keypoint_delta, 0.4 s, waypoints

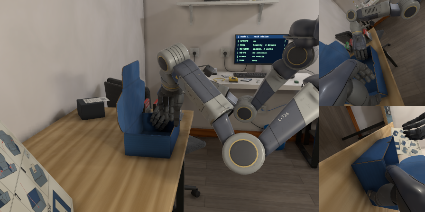R -3 413 1158, -51 86 2, -5 -1 -100, 6, tips 14 46 123, 21 68 125, 4 66 125, -13 65 121, -28 75 110. L 48 301 899, 0 100 -1, 2 -1 -100, 38, tips 15 -20 125, 21 -73 125, 4 -73 125, -12 -74 122, -27 -76 109. Base. Camera 1238, 0 27 96, 100 1 0

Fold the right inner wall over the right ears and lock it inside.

R477501547498500494499500505t499508497i500495499m500498499r500500500l500500500 L500501500499499496499499505t500500500i500500500m500500500r500499500l500500500 B500500500
